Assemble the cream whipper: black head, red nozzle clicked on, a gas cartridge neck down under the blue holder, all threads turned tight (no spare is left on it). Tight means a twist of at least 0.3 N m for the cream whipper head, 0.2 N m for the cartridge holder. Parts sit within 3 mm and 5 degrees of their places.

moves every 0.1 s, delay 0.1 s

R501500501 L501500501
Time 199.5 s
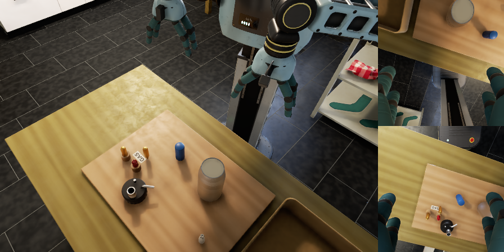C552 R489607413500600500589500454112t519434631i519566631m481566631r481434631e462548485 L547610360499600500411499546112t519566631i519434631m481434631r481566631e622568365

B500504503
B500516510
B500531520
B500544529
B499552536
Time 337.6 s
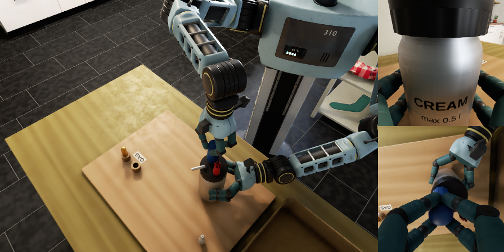C552 R519638344500600500561500421000t519493630i519508630m481512631r481488630e497584418 L519680339401510487487500599070t518542631i519456631m481455631r481542631e642647366

hold
hold
hold
hold
R500497502
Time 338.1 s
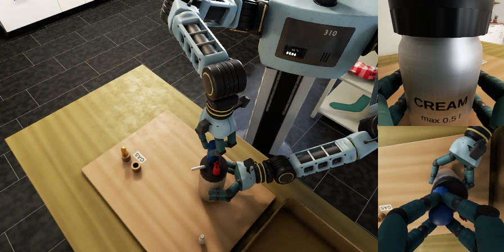C552 R519638344500600500561500420000t519493630i519509630m481513631r481488630e497584418 L519680339401510487487500599070t518542631i519456631m481455631r481542631e642647366

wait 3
Rt499507497r500512495
Rt499502498i500494497m500492497r500507497
R502497501500498501500t499493500i500504499m500501499r500498499
R502498501500495501500t499487501i500511501m500507500r500492501
R501498501500485500500t499487501i500512501m500508500r500492501
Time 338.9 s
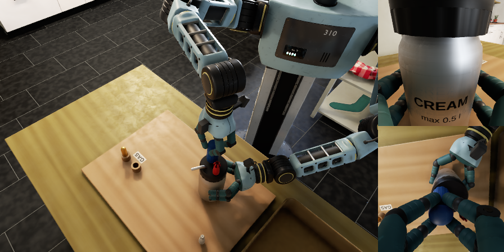C552 R518638344500600500561500420001t519492630i519509630m481513631r481487630e497583418 L519680339401510487487500599070t518542631i519456631m481455631r481542631e642647366

R501498501500472500500t500491501i500511501m500507500r500493501
R501499501500454500500t500497500i500505500m500503500r500497500
R501500501500438500500i500501500
R501500501500427500500
R501499501500422500500i500499500
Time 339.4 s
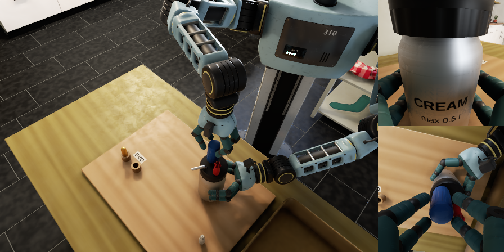C552 R518637344500600500584500445028t519479631i519522631m481522631r481479631e496585418 L519680339401510487487500599070t518542631i519456631m481455631r481542631e642647366

R501500501500421500500e499506497
R502499501500421501500
R502499501500420501500
R502499501500420501500
R502499501500420500500
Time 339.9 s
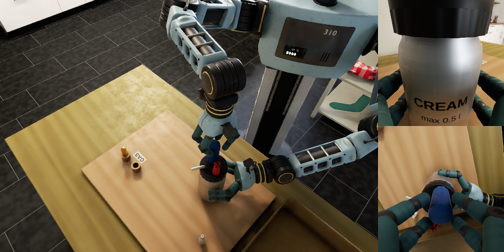C552 R518637344500600500584500554027t519479631i519521631m481522631r481479631e495587417 L519680339401510487487500599070t518542631i519456631m481455631r481542631e642647367

R502500501500420500500
R501499501500420500500
R501499501500422500500e500504499
R501499501500433501500
R501499501500448501500
